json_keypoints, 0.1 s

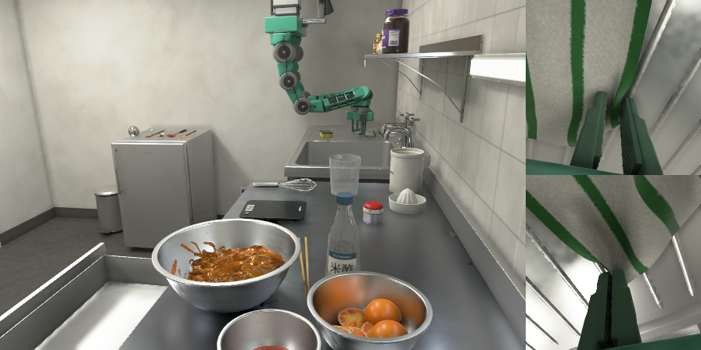R 466 -126 914, 0 -1 -100, 97 -24 0, 2. L 424 85 893, 0 0 -100, -100 -6 0, 17. Base. Camera 332 -2599 1360, -19 94 -27, 98 19 -3
{"right": {"points": [466.6, -125.4, 1033.8, 455.6, -123.7, 913.8, 476.8, -129.0, 913.8]}, "left": {"points": [423.7, 84.9, 1012.9, 405.8, 83.4, 892.9, 442.4, 85.6, 893.0]}, "base": [0.0, 0.0, 0.000]}

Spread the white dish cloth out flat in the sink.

{"right": {"points": [466.5, -125.3, 1033.8, 455.6, -123.7, 913.8, 476.4, -128.9, 913.8]}, "left": {"points": [428.3, 85.1, 1010.5, 413.1, 83.8, 890.5, 443.5, 85.6, 890.5]}, "base": [0.1, 0.0, 0.000]}
